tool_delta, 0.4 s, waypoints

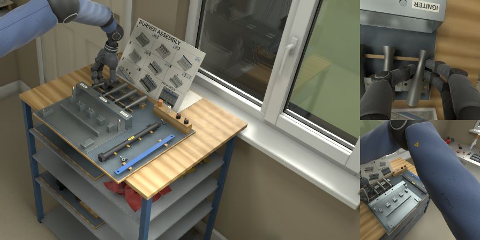R -227 1192 1719, -19 98 -8, -76 -9 64, 15, tips 0 -20 175, 15 21 177, -15 15 179. Base. Camera 2131, 7 62 78, 99 -12 0

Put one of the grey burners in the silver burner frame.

R502497492501500501485t500522490i500480492m500471487 B500500500
